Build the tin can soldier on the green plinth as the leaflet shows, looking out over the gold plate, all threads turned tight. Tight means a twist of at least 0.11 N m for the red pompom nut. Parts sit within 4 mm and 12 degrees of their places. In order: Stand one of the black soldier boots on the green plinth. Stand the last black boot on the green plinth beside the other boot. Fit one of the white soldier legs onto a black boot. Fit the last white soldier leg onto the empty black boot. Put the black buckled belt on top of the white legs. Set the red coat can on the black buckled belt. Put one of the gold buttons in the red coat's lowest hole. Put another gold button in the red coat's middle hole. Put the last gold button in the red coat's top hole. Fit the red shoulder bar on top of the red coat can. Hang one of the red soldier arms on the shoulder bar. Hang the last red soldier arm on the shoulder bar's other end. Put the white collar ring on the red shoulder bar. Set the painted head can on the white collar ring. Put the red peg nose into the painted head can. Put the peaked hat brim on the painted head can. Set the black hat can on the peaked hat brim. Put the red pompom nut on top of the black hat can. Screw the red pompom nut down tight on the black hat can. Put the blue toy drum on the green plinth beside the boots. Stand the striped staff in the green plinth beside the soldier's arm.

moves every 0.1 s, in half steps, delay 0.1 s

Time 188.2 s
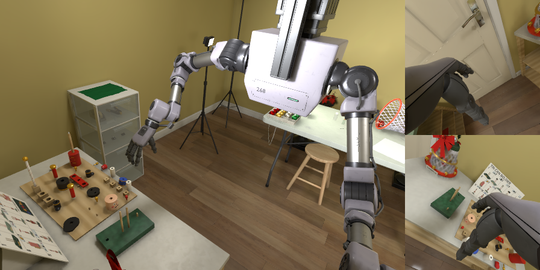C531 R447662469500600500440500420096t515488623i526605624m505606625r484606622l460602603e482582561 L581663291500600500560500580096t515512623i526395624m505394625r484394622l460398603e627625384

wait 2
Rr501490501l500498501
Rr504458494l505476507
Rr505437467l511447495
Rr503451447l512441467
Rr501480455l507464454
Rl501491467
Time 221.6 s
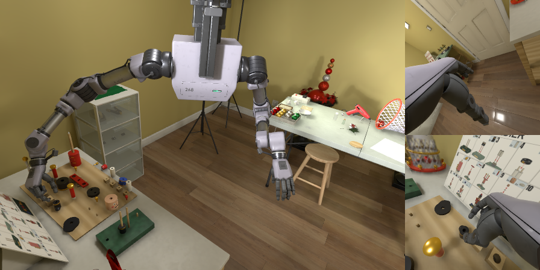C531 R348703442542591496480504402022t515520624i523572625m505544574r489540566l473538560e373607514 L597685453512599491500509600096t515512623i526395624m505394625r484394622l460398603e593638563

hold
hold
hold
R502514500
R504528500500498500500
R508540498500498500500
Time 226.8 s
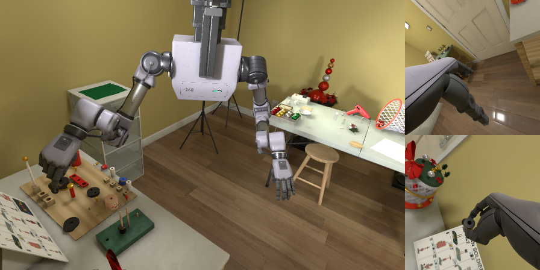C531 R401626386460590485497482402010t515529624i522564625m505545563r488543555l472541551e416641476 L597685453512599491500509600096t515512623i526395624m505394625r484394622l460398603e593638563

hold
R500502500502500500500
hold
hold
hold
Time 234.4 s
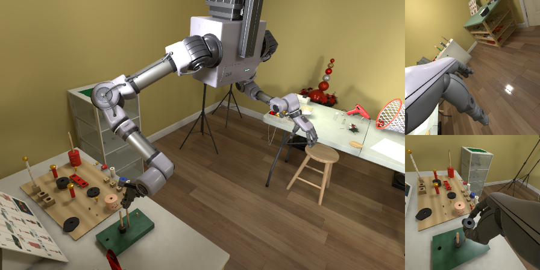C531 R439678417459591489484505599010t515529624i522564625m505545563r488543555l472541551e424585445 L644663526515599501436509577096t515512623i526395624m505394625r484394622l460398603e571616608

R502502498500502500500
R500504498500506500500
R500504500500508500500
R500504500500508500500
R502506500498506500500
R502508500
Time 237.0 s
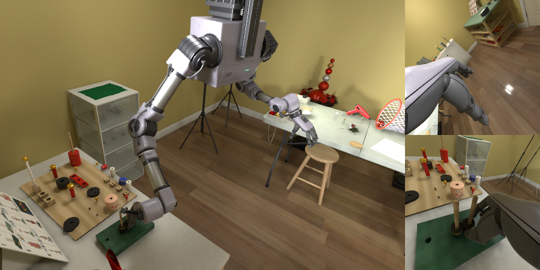C531 R440709417459591491490506599010t515529624i522564625m505545563r488543555l472541551e448619459 L644663526515599501436509577096t515512623i526395624m505394625r484394622l460398603e571616608

Rt502511497i499488496
Rt501500500i500499500
Rt500499500i500501500
hold
Rt500499500i500501500
hold
Rt500495500i500504500m500500501r500500501
Rt500493500i501507500m500499505r500498505l500498504
Rt500495500i501505500m500500506r500497506l500499504
Rm500500506r500498507l500499504
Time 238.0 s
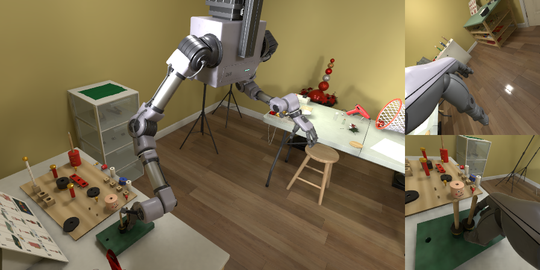C531 R440709417459591491490506599021t515521624i523571626m505544566r488541559l472539553e448619459 L644663526515599501436509577096t515512623i526395624m505394625r484394622l460398603e571616608

Rm500500506r500499505l500499504
Rm500499505r500500504l500499504
R506494500l500499503
R516482503
R524472505
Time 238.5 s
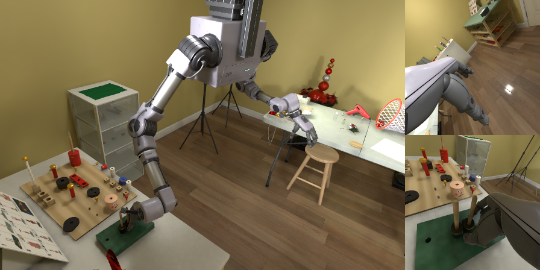C531 R441708418459591491490506599022t515520624i523572626m505543574r489540566l473538559e447619460 L644663526515599501436509577096t515512623i526395624m505394625r484394622l460398603e571616608

R528466507
R524472507
R512486502502500500500
hold
hold
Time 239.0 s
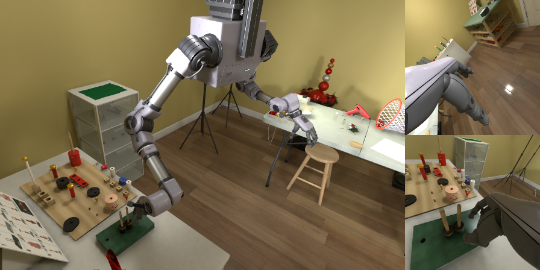C531 R446702419459591491490505599022t515520624i523572626m505543574r489540566l473538559e445617461 L644663526515599501436509577096t515512623i526395624m505394625r484394622l460398603e571616608

hold
Rt500499500i500502500m500500501
Rt500492502i501510502m500501512
Rt500481502i502519502m500513534
Rt500474499i503527499m500544547
Rt500477496m500557535
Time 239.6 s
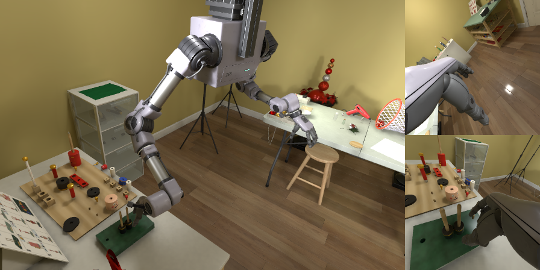C531 R446702419459591491490505599048t515506627i524588628m505549601r489540566l473538559e445617461 L644663526515599501436509577096t515512623i526395624m505394625r484394622l460398603e571616608

Rt500486497i501512497m500545515
Rm500524501
hold
hold
R508500500498510498500t500503501i500496501m500496500
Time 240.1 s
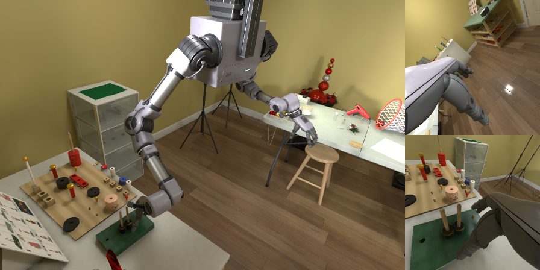C531 R446702419459591491490505599096t515488623i526605625m505606625r489540566l473538559e445617461 L644663526515599501436509577096t515512623i526395624m505394625r484394622l460398603e571616608

R516500501496522498500t500506501i499492501m500492500
R526496501492538496500t500509501i499490500m500489500
R536494501488552494500t500510501i499490500m500489500
R542492501488560492500t500510500i499491500m500489500
R546492504488562490500t500511500i499490500m500490500
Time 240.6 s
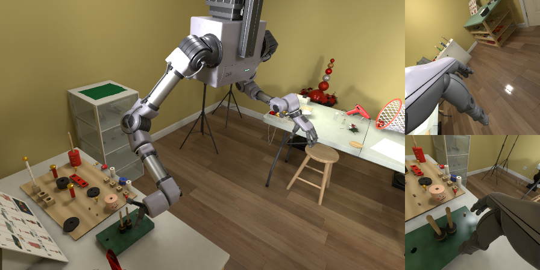C531 R451702419460591497517511598081t515497624i525593625m505594625r489540566l473538559e442614457 L644663526515599501436509577096t515512623i526395624m505394625r484394622l460398603e572616608

R546492504488562490500t500511500i499490500m500490500
R546492504488564492500t500511500i499490500m500490500
R546490504488564492500t500511500i499490500m500489500
R546490504486564490500t500510500i500495500m500495500
R546490504486564490500t500503500i500495500m500495500
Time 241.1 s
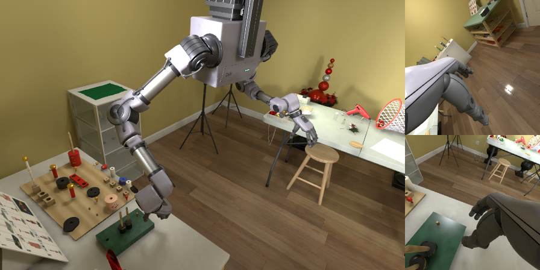C531 R465699421469595508573518566044t515516625i523576626m505576625r489540566l473538559e430599452 L644663526515599501436509577096t515512623i526395624m505394625r484394622l460398603e572616608

R548490506486566490500t500503500
R546490506486564490500t500502499i500497499
R546490506486564490500t501510498i500494499m500495499r500500498l500500499
R546492506486562492500t500501500i500500499m500499500r500500501l500500501
R546492506486560492500i500502500m500501500r500500501l500500501
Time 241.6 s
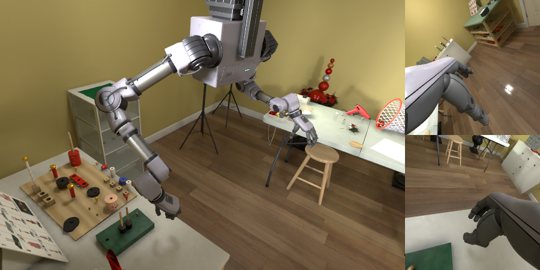C531 R478697422482598511598517510030t515525623i522569625m505570625r489540565l473538559e422590455 L644663526515599501436509577096t515512623i526395624m505394625r484394622l460398603e572616608

R542492507488556492500
R540492505488554492500
R540494505488554492500
R538494507488552492500
R538494507488550494500
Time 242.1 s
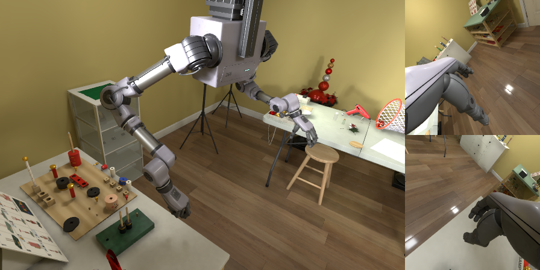C531 R489695423493599508592509463036t515521624i523572625m505572625r489540566l473538560e422596471 L644663526515599501436509577096t515512623i526395624m505394625r484394622l460398603e571616608

R536494505488548494500
R528496503490540496500
R520498503492528498500
R512500500494514498500
hold
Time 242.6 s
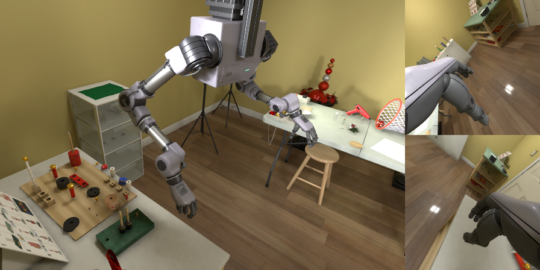C531 R497694424499600501572501430036t515521624i523572625m505572625r489540566l473538560e432607493 L644663526515599501436509577096t515512623i526395624m505394625r484394622l460398603e571616608

hold
R498500500500500500500
hold
hold
B499500499
B493497494
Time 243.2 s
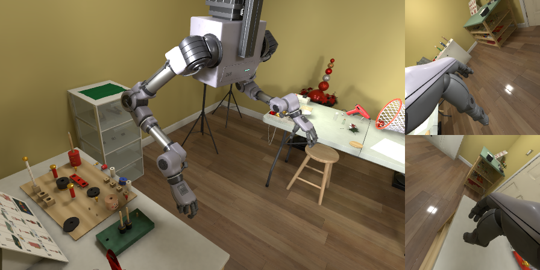C531 R497694424500600500570500429036t515521624i523572625m505572625r489540566l473538560e433607495 L644663526515599501437509577096t515512623i526395624m505394625r484394622l460398603e571616608

B482493483
R496500502 B469489471
B457486461
B448484454
B443483449
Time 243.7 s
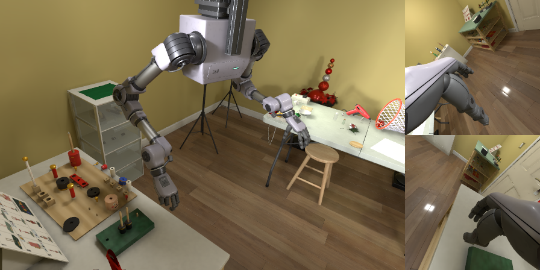C531 R470694438500600500562500421036t515521624i523572625m505572625r489540566l473538560e414607515 L627663522515599499446509583096t515512623i526395624m505394625r484394622l460398603e564616612

B441482446
B443482447
B448483452
B456486460
B466489469
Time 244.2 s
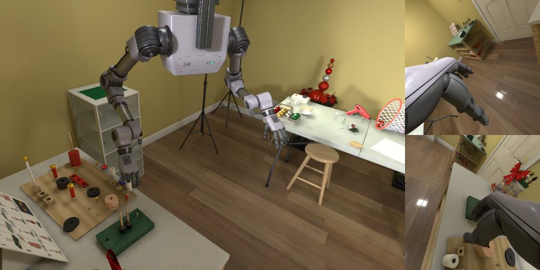C531 R428694467500600500546500411036t515521624i523572625m505572625r489540566l473538560e388607554 L599663520515599496462509592096t515512623i526395624m505394625r484394622l460398603e554616620

B479493480
B491497491
hold
hold
hold
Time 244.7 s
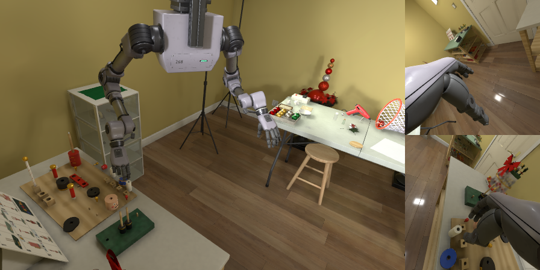C531 R421694474500600500542500409036t515521624i523572625m505572625r489540566l473538560e384607562 L594663521515599496466509594096t515512623i526395624m505394625r484394622l460398603e552616622

hold
hold
R496512502
R494524504
R496528504
R502526502
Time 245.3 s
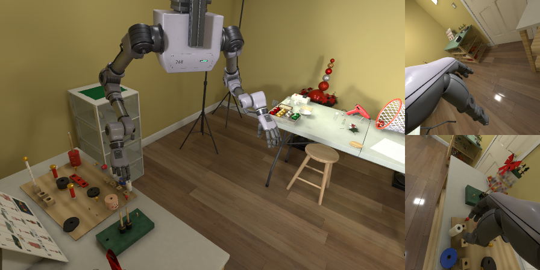C531 R420696474500600500542500409036t515521624i523572625m505572625r489540566l473538560e385608562 L594663521515599496466509594096t515512623i526395624m505394625r484394622l460398603e553616622

R502516502
hold
R498500500
hold
hold
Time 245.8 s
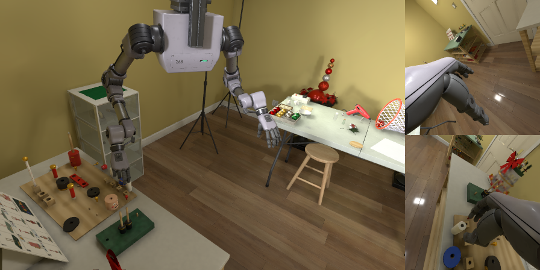C531 R420700474500600500542500409036t515521624i523572625m505572625r489540566l473538560e388610562 L593663521515599496466509594096t515512623i526395624m505394625r484394622l460398603e553616622

hold
R504514502
R508528502500502500500
R512536504
R512538504
R510534504
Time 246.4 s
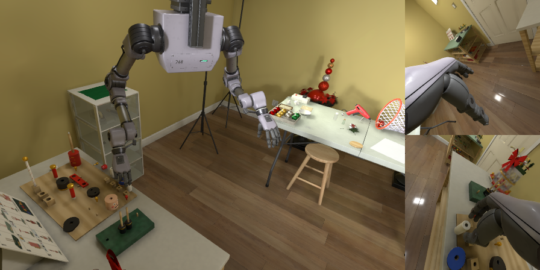C531 R422706475500600500542500409036t515521624i523572625m505572625r489540566l473538560e394615562 L594663521515599496466509594096t515512623i526395624m505394625r484394622l460398603e553616622

R508526504
R504514502
hold
hold
Rt500502500m500499500
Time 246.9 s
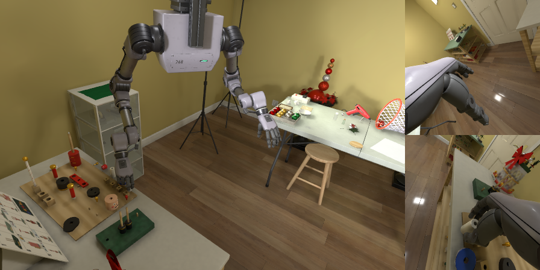C531 R424711476500600500542500409036t515521624i523572625m505572625r489540566l473538560e397617562 L593663521515599496466509594096t515512623i526395624m505394625r484394622l460398603e553616622

Rt500505500i500497500m500495500
Rt500505500
Rt500505500i500496500m500495500
Rt500504500i500497500m500495500
Rt500504500i500497500m500495500
Rt500504500i500497500m500495500
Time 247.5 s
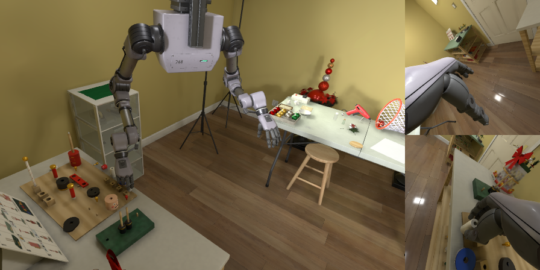C531 R424711476500600500542500409023t515528624i522567625m505565625r489540566l473538560e397617562 L593663521515599496466509594096t515512623i526395624m505394625r484394622l460398603e553616622

Rt500499500i500497500m500498500
Ri500497501m500501500
Ri500497501m500501500
Ri500495500
Ri499493500
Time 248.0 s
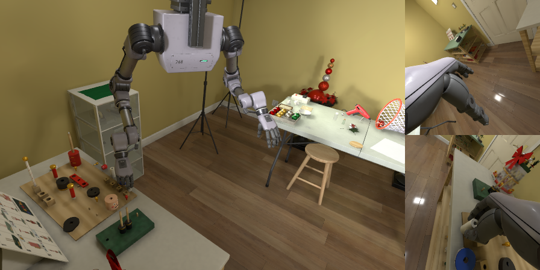C531 R424711476500600500542500409021t515528625i522563626m505564626r489540566l473538560e397616562 L593663521515599496466509594096t515512623i526395624m505394625r484394622l460398603e553616622

Rt500502500i500498500m500499500
Rt501510498i500497498m500496498r500500499l500500499
Rt502517495i500494497m500493497r500500497l500500497
Rt502519494i499491496m500492496
Rt501514496i499491497m500494498r500500497l500500497
